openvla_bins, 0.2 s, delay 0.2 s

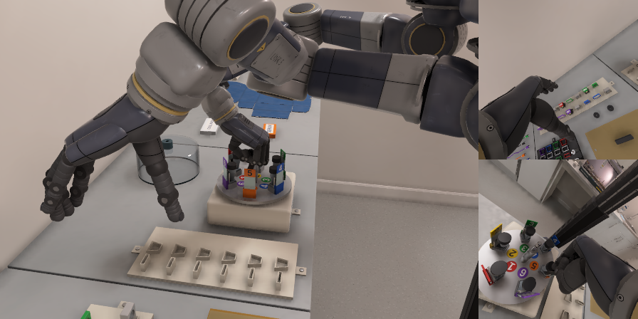R 29 20 1000, -1 89 45, 98 9 -16, 0, tips 21 44 81, 18 44 123, 7 44 74, -10 40 67, -23 38 60. L -126 50 465, -1 90 44, 98 9 -16, 96, tips 15 12 123, 21 -106 124, 4 -106 125, -13 -107 122, -28 -104 102. Base. Camera 612, 1 -90 -44

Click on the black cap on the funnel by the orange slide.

128 125 127 128 128 128 0 128 128 128 128 128 128 128 128 128 128 128 128 128 128 128 128 128 128 128 128 128 255 128 128 128 128 128 128 128 128 128 128 128 128 128 128 128 128 128 128
